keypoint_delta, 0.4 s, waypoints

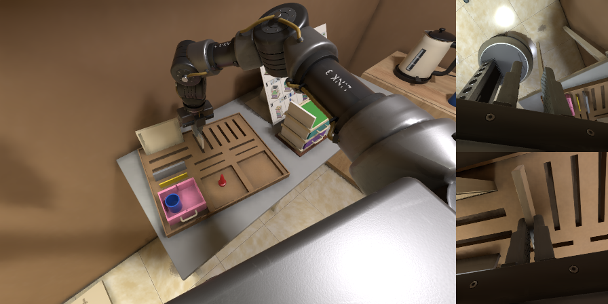R -111 554 517, -5 100 6, 88 1 47, 7. L -495 295 80, 0 100 0, 9 0 100, 26. Base. Camera 641, 0 79 61, 100 0 0

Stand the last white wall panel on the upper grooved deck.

R629444524481483572468480567 L500500500
